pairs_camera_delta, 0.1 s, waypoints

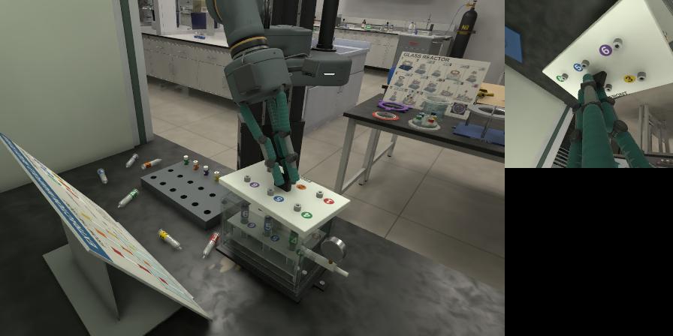R 58 12 521, 29 95 10, -63 11 77, 15. Camera 485, 5 -88 -48

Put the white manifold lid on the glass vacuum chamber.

position x=-2 y=+3 z=+41 rotation rx=+0.7 ry=-5.6 rz=-3.7 grip=-15
